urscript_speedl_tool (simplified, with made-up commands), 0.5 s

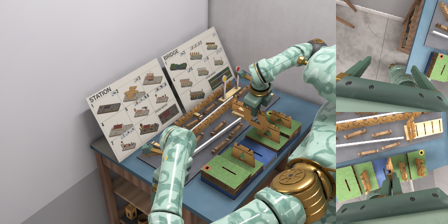R 276 840 1135, 2 96 28, 66 -23 71, 5. L -39 833 762, -15 98 13, 66 0 75, 110. Base. Camera 1037, -3 59 81, 100 5 0

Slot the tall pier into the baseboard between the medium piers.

right: speedl(in_tool([-0.064, -0.091, 0.118, -0.08, 0.00, -0.01]), a=5)
right: rq_move(255)
left: speedl(in_tool([0.000, 0.000, 0.000, 0.00, 0.00, 0.00]), a=5)
left: rq_move(0)
set_base([0.000, 0.000, 0.000])
